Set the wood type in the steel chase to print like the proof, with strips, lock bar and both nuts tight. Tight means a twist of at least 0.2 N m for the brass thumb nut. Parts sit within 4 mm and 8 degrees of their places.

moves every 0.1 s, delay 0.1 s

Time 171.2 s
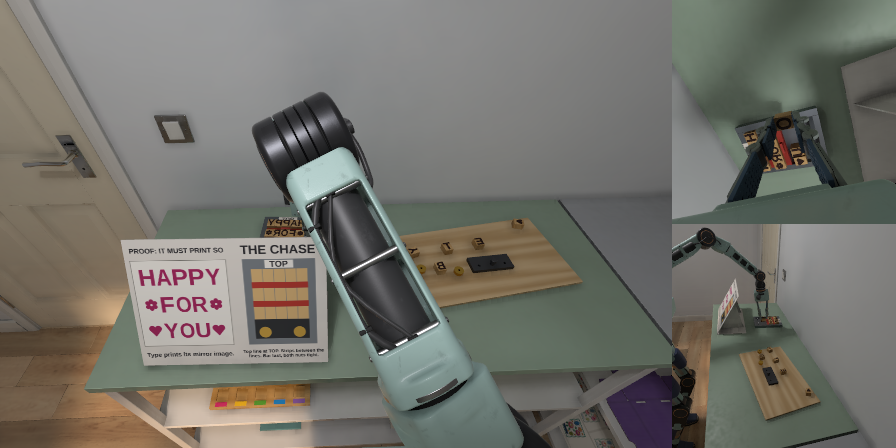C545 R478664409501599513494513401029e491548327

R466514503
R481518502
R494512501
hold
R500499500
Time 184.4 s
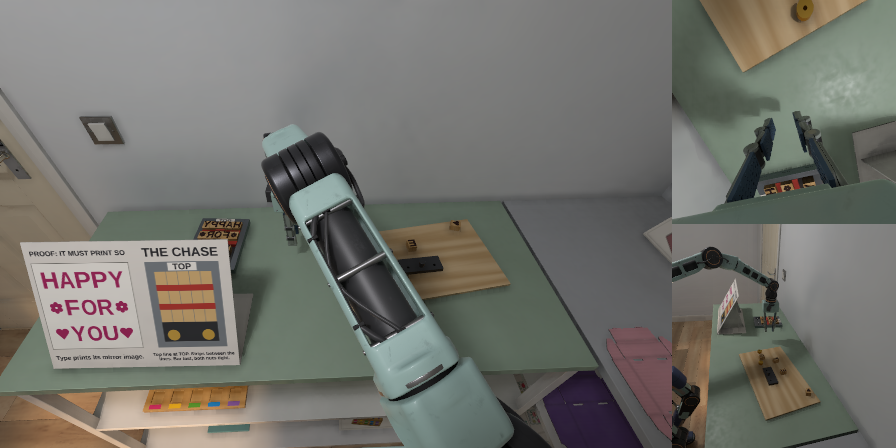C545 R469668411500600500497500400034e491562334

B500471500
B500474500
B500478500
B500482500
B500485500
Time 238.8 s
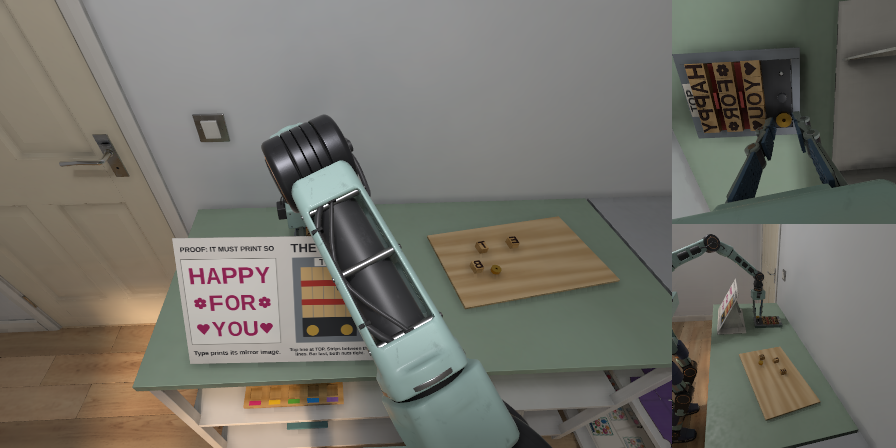C545 R476673404500600500519500402031e493555332

R501500500500442501500
R501500499500441500500
R501500499500442500500
R500500500499442501500
R501500500499442501500
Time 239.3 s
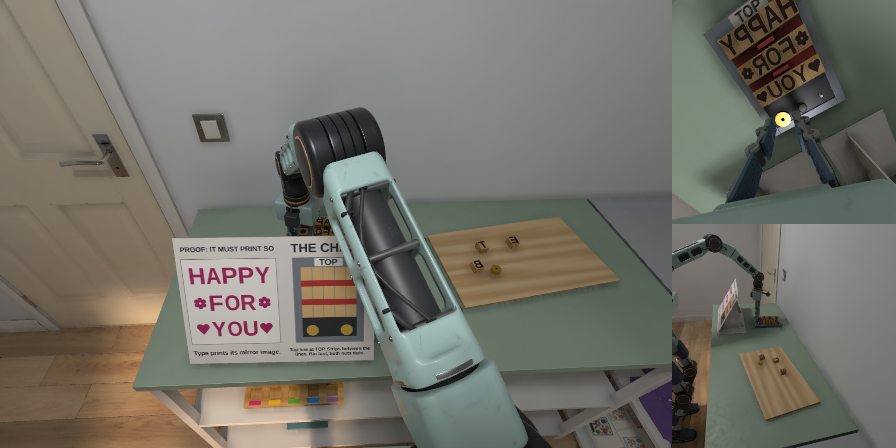C545 R476673403500600500598500482031e501553335

R501500500499441500500
R500500500500442500500
R500500501500442501500
R501501501499442501500
R501503501499442500500
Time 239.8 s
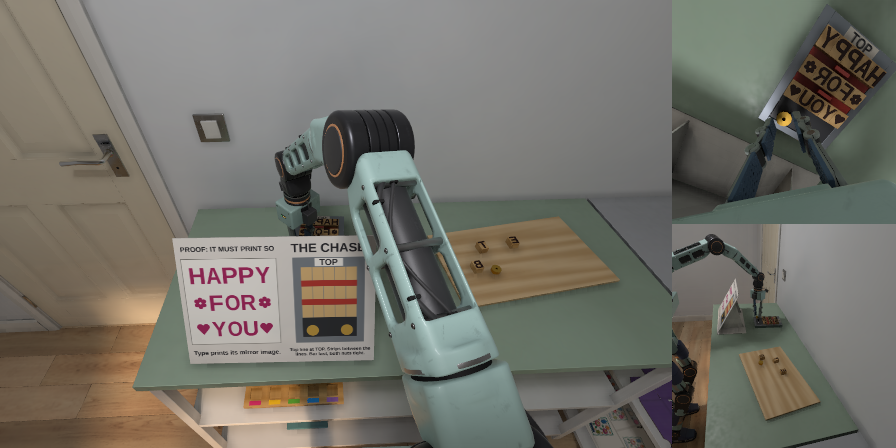C545 R477673403500600500561500579031e510554338

R500506501500444500500
R500507500500456501500
R500506500500471501488
R500504500500486500500
R500502500
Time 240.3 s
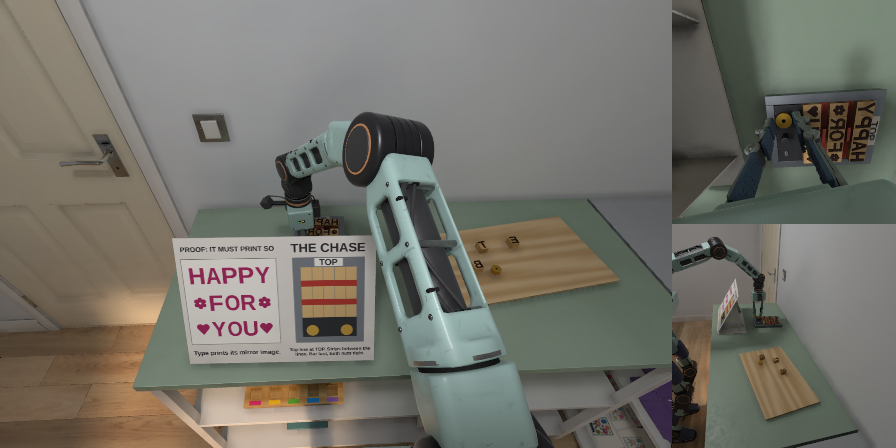C545 R477675404500600500483500598031e516558341

hold
hold
hold
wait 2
R500500499500512500500
R500500499500526500500
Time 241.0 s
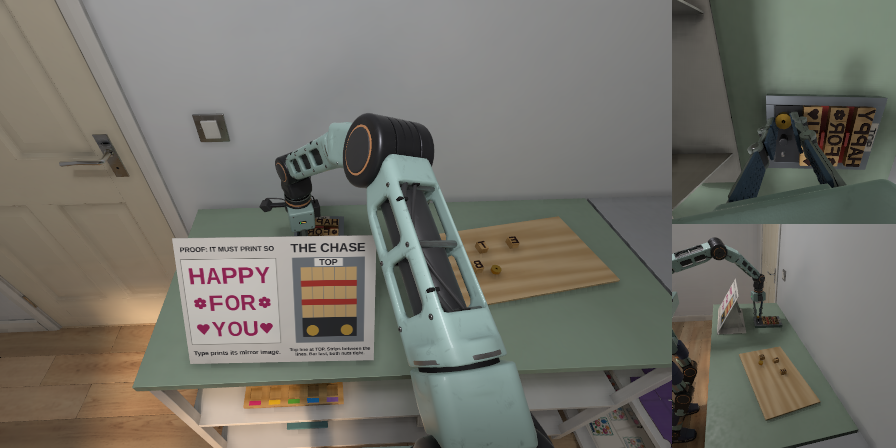C545 R477676404500600500475500597024e516558341

R500500499500540500500
R500500499500551500500
R499500499500557499500
R499500499500557499500
R499500499500557499500
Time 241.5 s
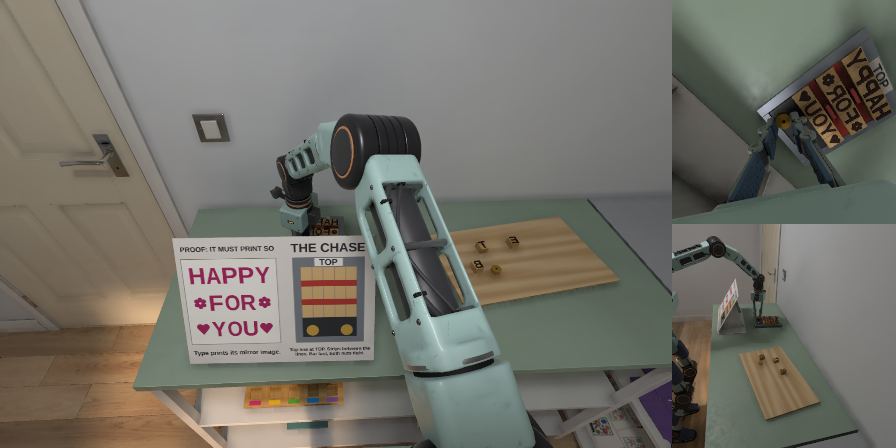C545 R477676404500600500550500587024e510556340

R499500500500558499500
R500500500501557499500
R500500500501557499500
R500500501501557499500
R500500501500557499500
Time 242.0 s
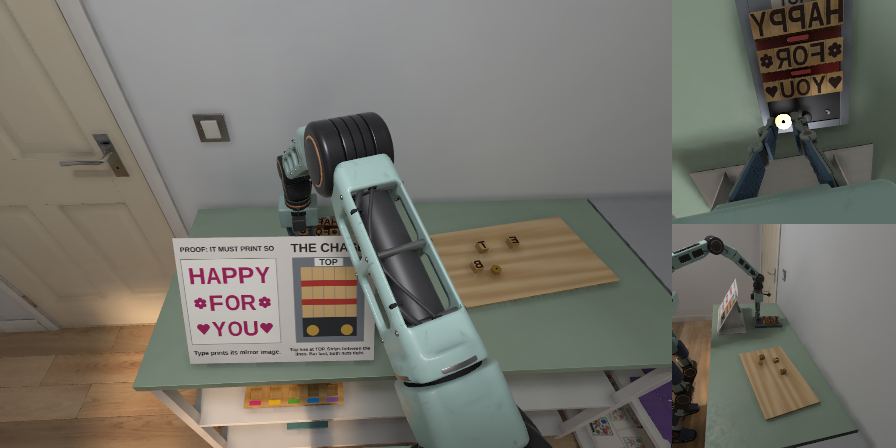C545 R476676403499600500600501498024e502555336

R500500501500558499500
R501500501500558498500
R501500501500557498500
R502500501500557498500
R502500501500558499500
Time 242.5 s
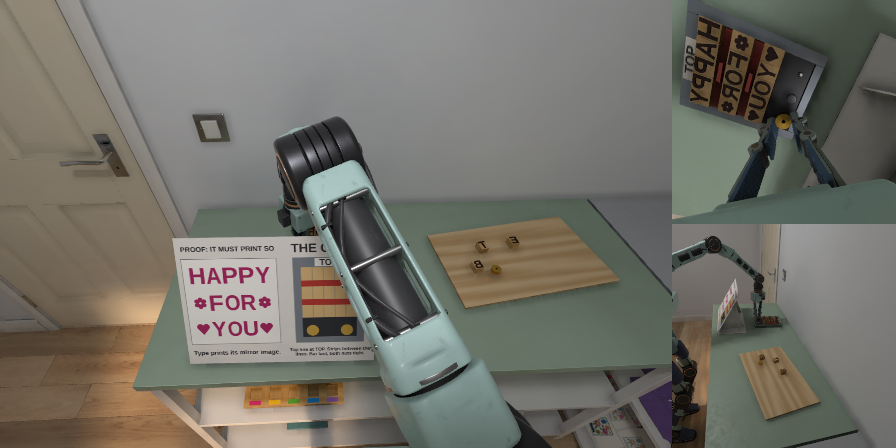C545 R476676403499600500547500412024e494557333

R502500501500557498500
R503500501500557498500
R503500501500557498500
R503500501500557498500
R503500500500556498500
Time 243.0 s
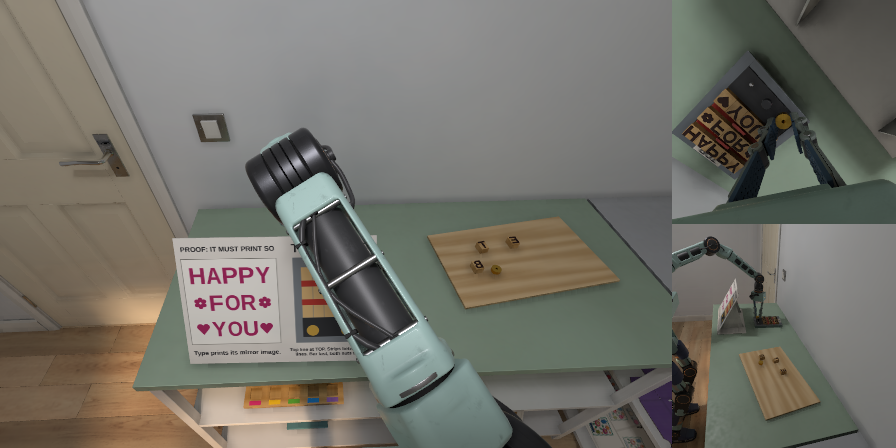C545 R476676404499600500445499417024e487560330

R503500500501545498500
R503500500501532499500
R503500500500518499500
hold
hold
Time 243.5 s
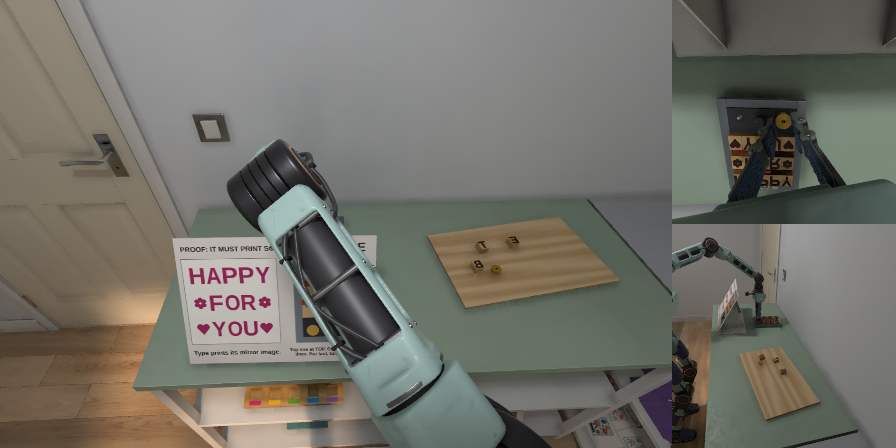C545 R476676404499600500403499475024e482562328

R502500500500499499514
R502500500500499499507
hold
R500500499
R500500499500498500500
